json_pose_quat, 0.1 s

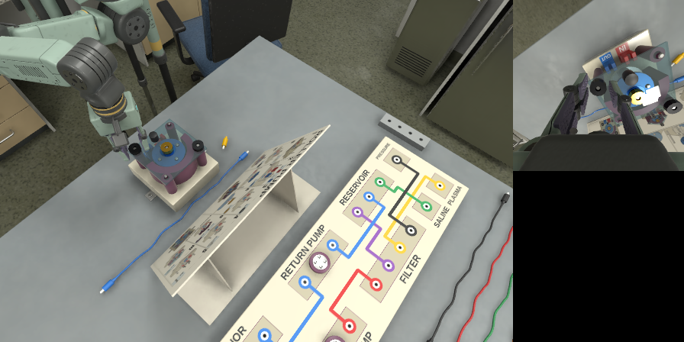R 603 -253 139, 0 0 -100, 45 89 0, 35. Base. Camera 1075 -373 783, -30 37 -88, 74 67 3
{"arm": {"position": [0.603, -0.253, 0.139], "rotation": [0.000, 0.232, 0.973, 0.000], "gripper": 0.035}, "base": [0.000, 0.000, 0.000]}

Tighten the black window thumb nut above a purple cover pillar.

{"arm": {"position": [0.603, -0.253, 0.138], "rotation": [0.000, -0.002, 1.000, 0.000]}}
